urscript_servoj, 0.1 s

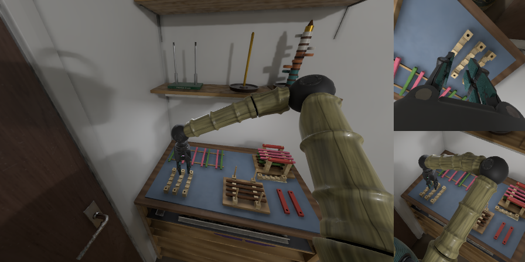R joints 119 23 57 110 -71 -64 71, 661 5 148, 0 -1 -100, -6 100 -1, 32. Torso joints 671. Base. Camera 140 -10 694, 86 -9 -51, -11 -99 0
servoj([2.0687, 0.4084, 0.9940, 1.9216, -1.2317, -1.1151, 1.2428])
rq_move(181)
set_torso([0.671])
set_base([0.000, 0.000, 0.0000])

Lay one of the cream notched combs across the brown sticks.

servoj([2.0367, 0.3104, 0.9893, 1.8256, -1.2026, -1.0836, 1.3916])
set_torso([0.670])
set_base([0.000, 0.000, -0.0006])
